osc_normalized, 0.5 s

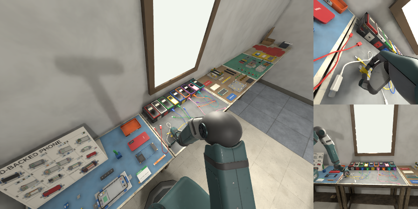R 307 423 15, 9 -4 -100, 40 91 0, 3, tips 18 33 106, 18 60 108, 6 44 64. Base. Head 52 50. Camera -12 234 825, 40 51 -77, 79 -62 0

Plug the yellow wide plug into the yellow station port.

[0.041, 0.008, 0.453, 0.153, 0.244, -0.445, 1.00, -0.007, -0.051, 0.027, -0.010, 0.044, 0.027, 0.000, 0.000, 0.000, 0.000, 0.000, 0.000, 0.000, 0.000]
